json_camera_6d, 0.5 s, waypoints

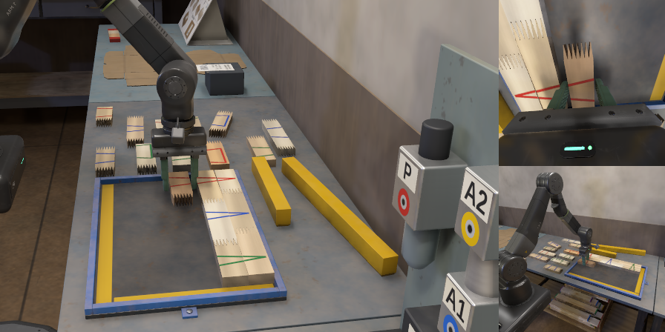R -148 38 1361, -2 91 41, -98 6 -18, 48. Base. Camera 619, 2 -91 -41
{"arm": {"position": [-0.148, 0.038, 1.361], "rotation": [0.184, 0.405, -0.895, -0.983, 0.056, -0.177], "gripper": 0.048}, "base": [0.000, 0.000, 0.000]}

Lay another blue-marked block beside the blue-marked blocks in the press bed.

{"arm": {"position": [-0.150, -0.002, 1.349], "rotation": [0.184, 0.406, -0.895, -0.983, 0.055, -0.176], "gripper": 0.057}, "base": [0.000, 0.000, 0.000]}
